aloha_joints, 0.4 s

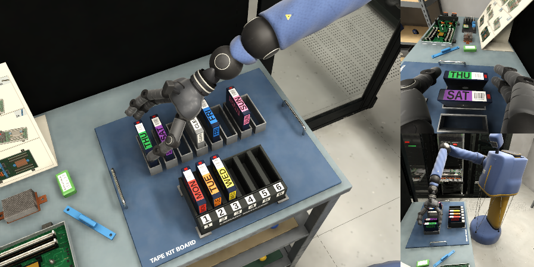R joints 109 -6 -125 79 -1 6 -154, 839 495 124, 19 81 -55, 97 -23 0, 116, tips 0 -70 177, 15 69 179, -15 69 179. Torso joints 599. Base. Camera 322 666 900, 46 -30 -84, -60 -80 -4
[1.902, -0.107, -2.176, 1.377, -0.019, 0.099, -2.689, 0.76, 0.000, -0.070, 0.177, 0.015, 0.069, 0.179, -0.015, 0.069, 0.179, 0.599, 0.000, 0.000, 0.000]

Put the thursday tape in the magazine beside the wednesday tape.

[1.870, -0.113, -2.190, 1.369, -0.006, 0.082, -2.709, 0.66, 0.000, -0.068, 0.177, 0.015, 0.060, 0.179, -0.015, 0.060, 0.178, 0.599, 0.000, 0.000, 0.000]
